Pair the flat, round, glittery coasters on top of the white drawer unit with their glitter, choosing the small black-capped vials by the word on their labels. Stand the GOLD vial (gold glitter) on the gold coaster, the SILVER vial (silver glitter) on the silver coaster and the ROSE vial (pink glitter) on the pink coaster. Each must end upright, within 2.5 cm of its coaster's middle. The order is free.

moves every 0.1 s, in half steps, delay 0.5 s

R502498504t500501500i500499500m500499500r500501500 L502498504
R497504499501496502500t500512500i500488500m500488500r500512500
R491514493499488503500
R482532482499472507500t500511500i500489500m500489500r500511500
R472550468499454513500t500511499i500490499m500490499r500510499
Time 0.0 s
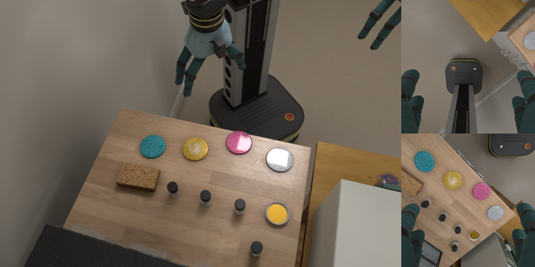C559 R492630364500600500588500547112t519434631i519566631m481566631r481434631e446579425 L592628387500600500412500453112t519566631i519434631m481434631r481566631e633582452

R464562461500436520500t500511500i500489500m500489500r500511500
R463568459501424523500t500511500i500489500m500489500r500511500
R465566463499418524500t500512500i500489500m500489500r500511500
R468564466499414524500t500512500i500489500m500489500r500511500
R470560469497412525500t500505500i500489500m500489500r500511500
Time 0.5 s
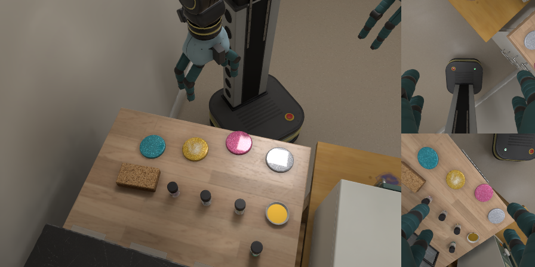C559 R490633362497600500583502556090t519447631i519553632m481553632r481447632e446580424 L592627387500600500412500453112t519566631i519434631m481434631r481566631e633582452

R471560471498412527500t500504500i500495500m500495500r500505500
R473560472498414527500i500495500m500495500r500505500 L500500504
R473562472500414526500t500507499i500492499m500492499r500508499
R473562472499414524500t500501499i500498499m500498499r500502499
R471566473499412524500t500499500
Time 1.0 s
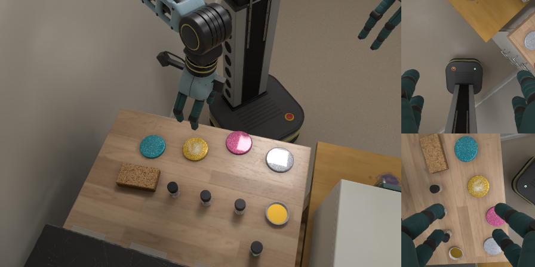C559 R482648352482598495536511593056t519466631i519538631m481538631r481462631e447585418 L592628387500600500412500453112t519566631i519434631m481434631r481566631e633582452

R471568473499412524500t500498500i500502500m500502500r500498500
R471574471499414524500
R473574472498422522500
R474570474497434519500
R479556481497450514500
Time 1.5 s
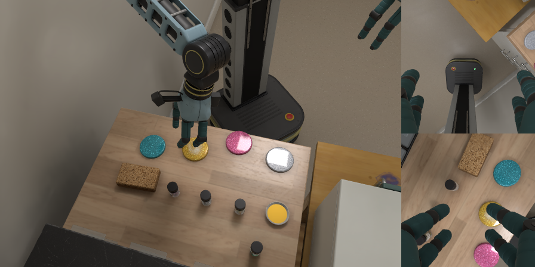C559 R476662345472594480470512595044t519470630i519530631m481530631r481470631e448588416 L592628387500600500412500453112t519566631i519434631m481434631r481566631e633582452

R486540486499466509500
R491524495500482504500
hold
hold
hold
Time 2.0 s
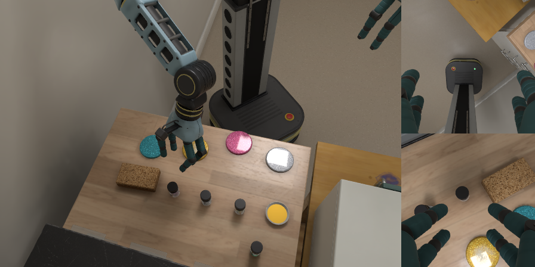C559 R470677338473590465424503565047t519469631i519531631m481531631r481468631e447592415 L592628387500600500412500453112t519566631i519434631m481434631r481566631e633582452

hold
hold
hold
R502496506
hold
hold
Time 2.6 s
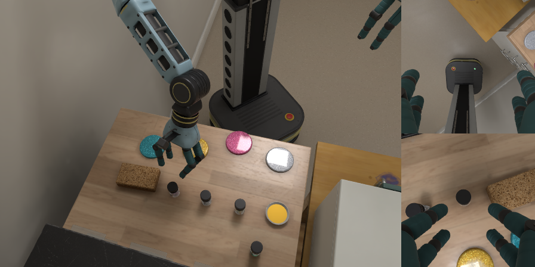C559 R468682336475589461415500553047t519469631i519531631m481531631r481468631e447595414 L592628387500600500412500453112t519566631i519434631m481434631r481566631e633582452

R500496504
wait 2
R498504496498498501500
R495512487
R490526472498496501500
R485536459
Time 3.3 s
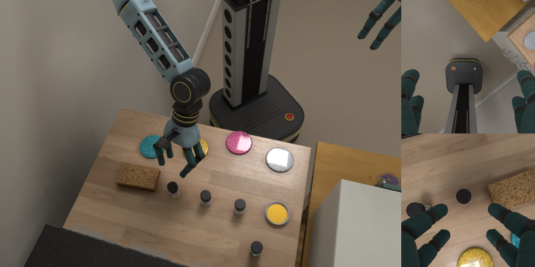C559 R468682336475589461415500553047t519469631i519531631m481531631r481468631e447594414 L592628387500600500412500453112t519566631i519434631m481434631r481566631e633582452

R477542455
R472546460i500499500m500499500r500501500
R478542468t500504500i500494499m500494499r500506499
R487534475498498501500i500496500m500496500r500504500
R495524483t500504500i500496500m500496500r500504500
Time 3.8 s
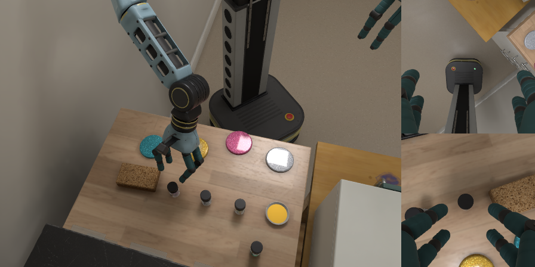C559 R467685332476588460414500551047t519469631i519531631m481531631r481468631e446599414 L592628387500600500412500453112t519566631i519434631m481434631r481566631e633582452

R495514489i500497500m500497500r500503500
R498506494t500506499i500490498m500490498r500510498
Rt500502500i500497500m500497500r500503500
R499498503498500501500t500506499i500492498m500492498r500508498
Rt500503501i500498501m500498501r500502501
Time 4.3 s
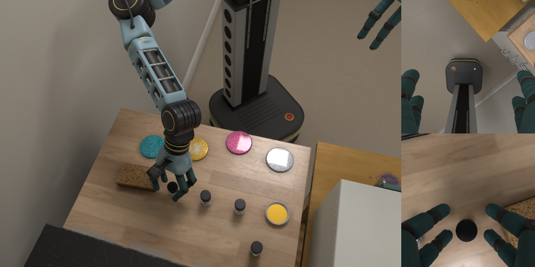C559 R462694324476589460414500551040t519472631i519528631m481528631r481472631e447627416 L592628387500600500412500453112t519566631i519434631m481434631r481566631e633582452

Rt500503501i500498501m500498501r500503501
Rt500503501i500498502m500503502r500497502
R502498504t500501500i500500501m500499500r500500501
Rt500503498i500495498m500494498r500506498
Rt500509497i500487495m500485495r500515495
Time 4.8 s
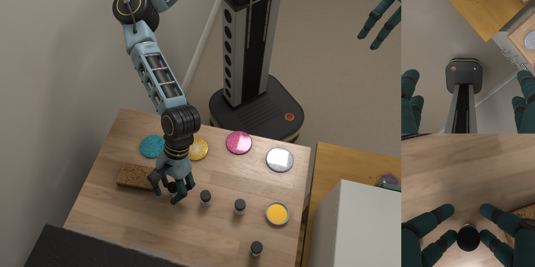C559 R462696323476588460414500551029t519476630i519521630m481522630r481478630e448630415 L592628387500600500412500453112t519566631i519434631m481434631r481566631e633582452

Rt500511497i500484494m500483494r500518494
Rt500508498
Rt500503499i500494498r500515495
R500488504t500492503i500512505m500499501r500501501
R500478504
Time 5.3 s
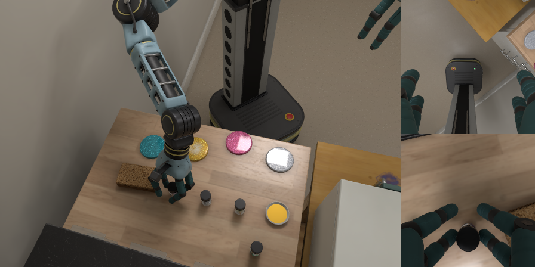C559 R462696323476588459414500551019t519482630i519517630m481520630r481480631e448630415 L592628387500600500412500453112t519566631i519434631m481434631r481566631e633582452

R502458504m500498501
R502446504
R499444503m500496500r500503499
R500456504r500504499
R500472504i500501500m500496499
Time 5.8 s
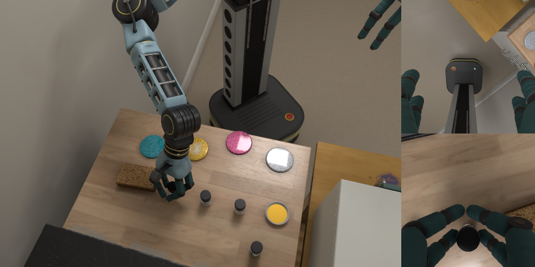C559 R462695323476588459414500551007t519486629i519509628m481520631r481481631e448629415 L592628387500600500412500453112t519566631i519434631m481434631r481566631e633582452

Rm500495498r500505498
hold
Rm500495498
Rr500505498
Rm500494498r500506498
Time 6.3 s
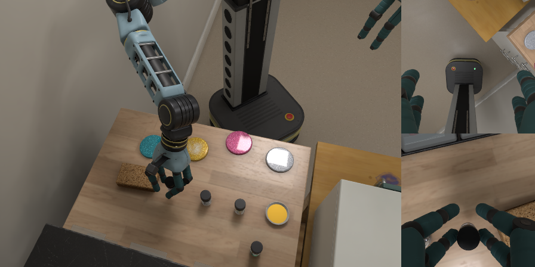C559 R462686323476588459414500551018t519482631i519517631m481520632r481480632e446623415 L592628387500600500412500453112t519566631i519434631m481434631r481566631e633582452

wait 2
Rm500494498r500507498
Rm500493498
hold
Rr500508498
hold
Rm500492497
R504498509r500508498e501508502
R516498517
R535496533500498500500r500509497
R558496551500496500500m500492497
R580496566500494500500r500510497e494430496
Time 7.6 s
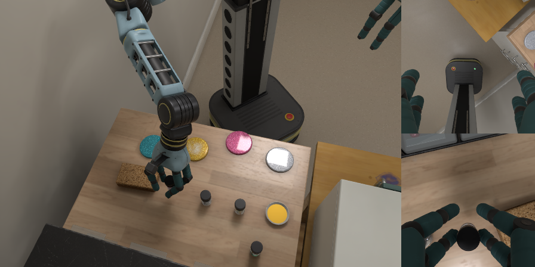C559 R462685323476588459414500551019t519482631i519518631m481519632r481481631e446622415 L592628387500600500412500453112t519566631i519434631m481434631r481566631e633582452

R594498580500492500500m500491497e499424492
R599498587502490499500r500510497
R602498589502490499500
R603500587502490499500r500511497
R603500585501490497500m500490498
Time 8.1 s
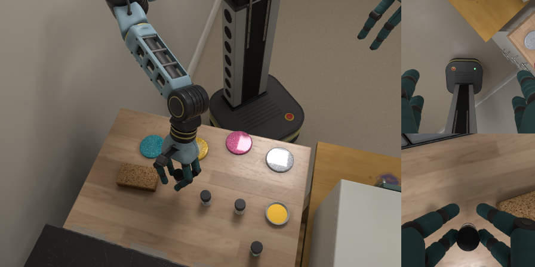C559 R467684327476588459413500550019t519482631i519518631m481519631r481481631e445618416 L592628387500600500412500453112t519566631i519434631m481434631r481566631e633582452

R596506579501492497500
R585514569
R568528554500496500500m500489497
R548538538
R530540524m500488496r500511496
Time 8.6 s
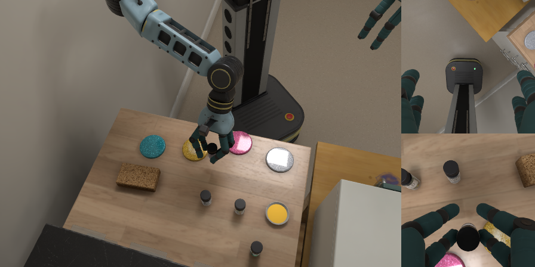C559 R489685344479588457410500544019t519482631i519518631m481519631r481481631e445613415 L592628387500600500412500453112t519566631i519434631m481434631r481566631e633582452

R514534514
R506522508
R502510504
Rm500487495r500512496
hold
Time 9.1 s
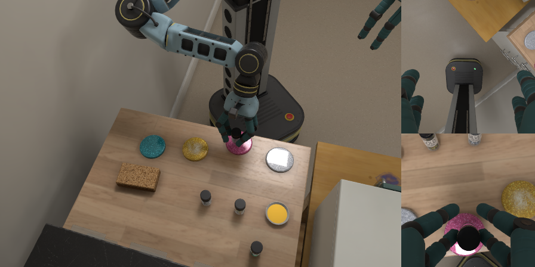C559 R507690358481588456408500540019t519482631i519518631m481519632r481482631e449633416 L592628387500600500412500453112t519566631i519434631m481434631r481566631e633582452

hold
Rt500494500i500506500m500494496r500506496
Rt500492500i500508500m500497497r500503497
Rm500498497r500502497
Rm500499498r500501498
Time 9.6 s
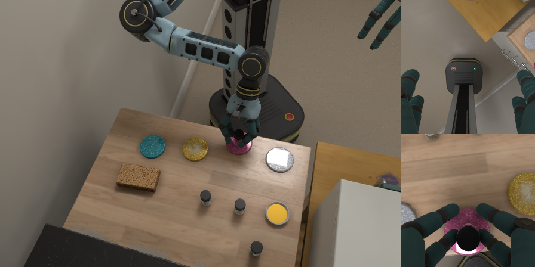C559 R508694359481588456408500540019t519482631i519518631m481519632r481482631e450637417 L592628387500600500412500453112t519566631i519434631m481434631r481566631e632582452

Rm500499499r500500499
Rm500500499r500499500
R502496504t500495500i500506500m500507501r500492501
R499486503t500494500m500510501r500490501
R501470502m500510502r500490501
